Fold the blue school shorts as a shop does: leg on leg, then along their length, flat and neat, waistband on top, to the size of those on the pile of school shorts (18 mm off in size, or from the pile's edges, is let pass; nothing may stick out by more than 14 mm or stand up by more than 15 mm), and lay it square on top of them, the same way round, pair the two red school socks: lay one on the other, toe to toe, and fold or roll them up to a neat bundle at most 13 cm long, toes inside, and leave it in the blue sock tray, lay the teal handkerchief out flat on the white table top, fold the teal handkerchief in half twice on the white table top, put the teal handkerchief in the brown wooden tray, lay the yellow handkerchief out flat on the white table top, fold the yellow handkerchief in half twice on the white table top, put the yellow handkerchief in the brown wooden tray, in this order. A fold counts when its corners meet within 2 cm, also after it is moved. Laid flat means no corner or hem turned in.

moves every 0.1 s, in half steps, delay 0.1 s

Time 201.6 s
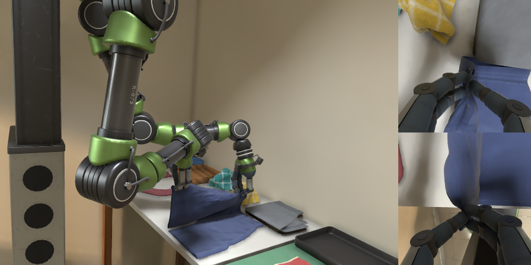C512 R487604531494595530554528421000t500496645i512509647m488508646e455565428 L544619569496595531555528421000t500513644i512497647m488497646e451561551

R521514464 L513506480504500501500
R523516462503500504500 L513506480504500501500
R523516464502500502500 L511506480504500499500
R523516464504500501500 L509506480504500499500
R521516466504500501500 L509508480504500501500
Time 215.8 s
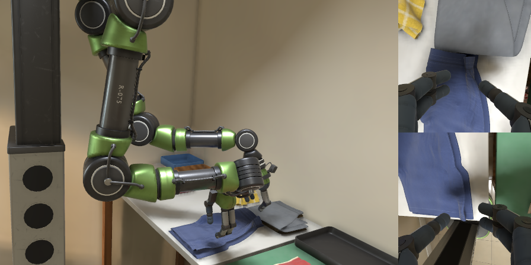C512 R518619495491597523555524420040t500471645i512527647m488528647e451566441 L553617542508592539557528423040t500529646i512472646m488472646e452561542

R517454518488502488500 L472444512487504484500
R515456516490500487500 L474444514490504485500
R513456516492500487500 L474446516490504487500
R513458516494500487500 L477446520490502487500
R511458519494502487500 L477446520490502487500
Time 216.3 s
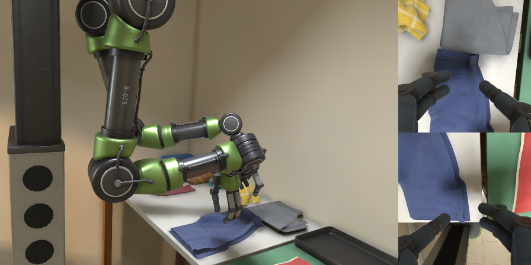C512 R523609498500599514556511418040t500471645i512527647m488528647e454567441 L547606545520593530557514419040t500529646i512472646m488472646e441564544

R509460519494502487500 L477446522490502487500
R505462517492502487500 L477448522490504487500
R502468516494500489500 L481454519492502489500
R502474512495500493500 L484464515495502491500
hold
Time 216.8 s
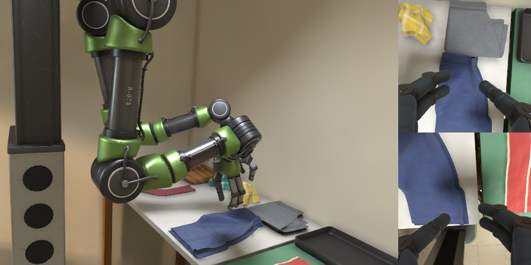C512 R525601502510599509555502417040t500471645i512527647m488528647e457567441 L543595549529593522556502417040t500529646i512472646m488472646e434566546

R500492502500500498500 L495490505
hold
hold
hold
R488510500498500500500t500508500i500492500m500491500 L502510502498500502500t500491500i500508500m500508500
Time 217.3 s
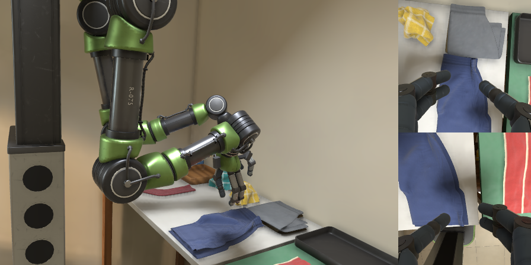C512 R526599503511599508556500417040t500471645i512527647m488528647e458567441 L542592550531593521555500417040t500529646i512472646m488472646e433566546

R478520499t500511500i500488500m500488500 L507524507497500505500t500488500i500512500m500511500
R464536499496500503500t500511500i500488500m500487500 L514544514493500509500t500488500i500512500m500511500
R456546501497500505500t500503500i500499500m500498500 L517556518492500513500t500494500i500507500m500511500
R449554500497500507500t500507498i500494498m500494498 L519566519490500516500t500495500i500505500m500504500
R449556500497500507500t500503500i500496500m500496500 L521568519488500516500i500504500m500504500
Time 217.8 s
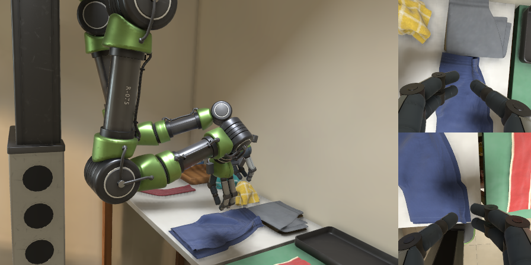C512 R520606503510599506555499417018t500482645i512517647m488517647e454567439 L545600552526595517555500417014t500516646i512485647m488485646e436566547

R449558500497500507500t500503501 L521570519488500516500t500494498i500504499m500503499
R451558499497500507500t500501500i500499500m500499500 L521570519488500516500t500499500i500502500m500502500
R456560501495500507500t500512495i500491496m500491496 L517572516487500518500
R460560500495500507500t500501500i500499500m500499500 L516572514487500518500
R465562499497500507500t500504499i500497499m500496499 L514572512488500516500
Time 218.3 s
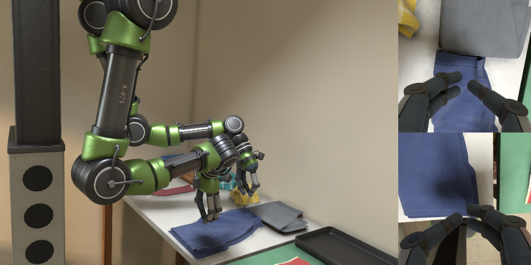C512 R510619503505600503555500417001t500491643i512509645m488509645e449565434 L549615556513599509555500417008t500513645i512488647m488488646e446563550

R469562499499500504500t500507497i500494498m500493498 L513572508492500513500
R473562498499500504500t500497502i500502501m500502501 L511572506494500511500
R476562500i500504502m500505502 L509572505494500511500
R482554499498500502500 L507562503493500509500
R488542500498500502500 L506546501495500507500
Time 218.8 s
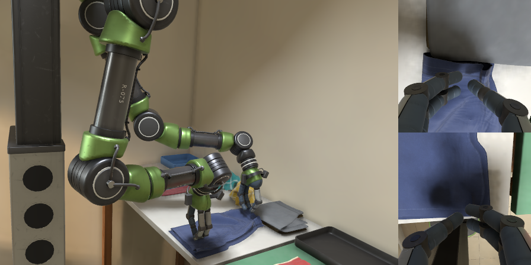C512 R504632503501600501556500417005t500489645i512510646m488510646e449565431 L552632558503600502555500417008t500513646i512488647m488488646e457558553

R494524499 L504526499497500505500
hold
L498502498
hold
R498498500
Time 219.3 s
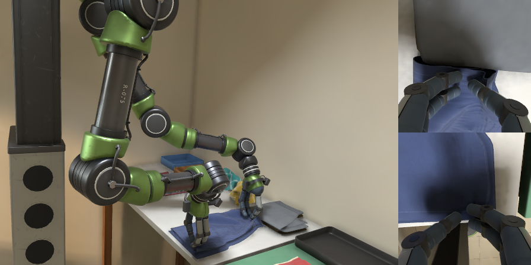C512 R503637503500600500556500417007t500487646i512511646m488512647e449565431 L553636558500600500555500417008t500513646i512488647m488488646e462555555

hold
R502500498 L500500498
R503500495 L503500493
R505500491 L506500489
R506500487 L508500485
R508502485 L508500485
